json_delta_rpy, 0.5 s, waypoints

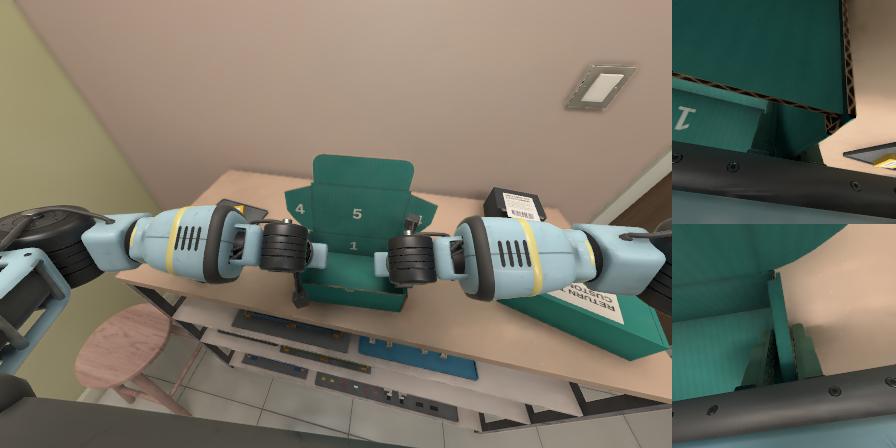R 518 -110 23, 53 -11 -84, 0 -99 13, 20. L 514 108 35, 54 -1 -84, 0 100 -1, 14. Base. Head 6 44. Camera 187 8 481, 71 7 -70, 10 -99 0

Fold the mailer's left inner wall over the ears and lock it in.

{"right": {"position": {"x": 0.7, "y": -0.7, "z": -11.5}, "rotation": {"roll": -0.4, "pitch": -1.3, "yaw": 0.0}}, "left": {"position": {"x": 3.1, "y": 2.5, "z": -27.3}, "rotation": {"roll": 0.1, "pitch": -0.5, "yaw": 0.5}, "grip": 0.07}, "head": {"pan": 0.0, "tilt": -0.1}}
